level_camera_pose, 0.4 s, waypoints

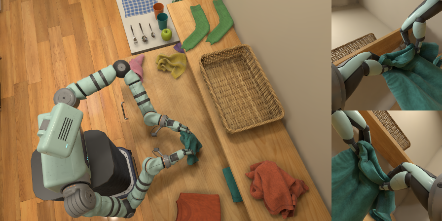R 81 1161 250, 76 61 23, 58 -79 17, 3, tips 13 29 106, 18 45 106, 4 44 107. L 67 1162 353, 79 55 -28, -52 83 19, 0, tips 23 -50 101, 17 -66 106, 3 -38 105. Base. Camera 2130, -3 93 38, 100 4 0
R520790313576561523558421517003t500500500i500500500m500500500 L517791338579555472448583519000t500500500i500500500m500500500 B500500500

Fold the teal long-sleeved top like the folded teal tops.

R516797311573564522562424518000t505541478i496475487m500486492 L512797338576559473444581520000t495478485i500515497m502512492
